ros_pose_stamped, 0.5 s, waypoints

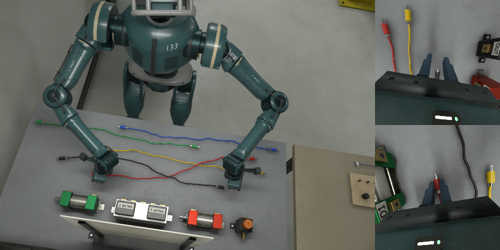R 514 -174 26, 3 -37 -93, -100 -7 0, 13. L 460 430 74, 4 35 -94, 99 -12 0, 27. Base. Camera 845 137 1343, -43 3 -90, -15 98 10
right_pose: {position: {x: 0.5140, y: -0.1736, z: 0.0258}, orientation: {x: 0.720, y: -0.668, z: 0.138, w: 0.128}}
right_gripper: {position: 0.0134}
left_pose: {position: {x: 0.4601, y: 0.4296, z: 0.0739}, orientation: {x: -0.736, y: -0.654, z: -0.132, w: 0.117}}
left_gripper: {position: 0.0275}
base: {forward: 0.0000, left: 0.0000, turn_left: 0.000}

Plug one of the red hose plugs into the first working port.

right_pose: {position: {x: 0.5168, y: -0.1424, z: 0.0969}, orientation: {x: 0.797, y: -0.574, z: 0.151, w: 0.113}}
right_gripper: {position: 0.0000}
left_pose: {position: {x: 0.4600, y: 0.4295, z: 0.0740}, orientation: {x: -0.736, y: -0.654, z: -0.132, w: 0.117}}
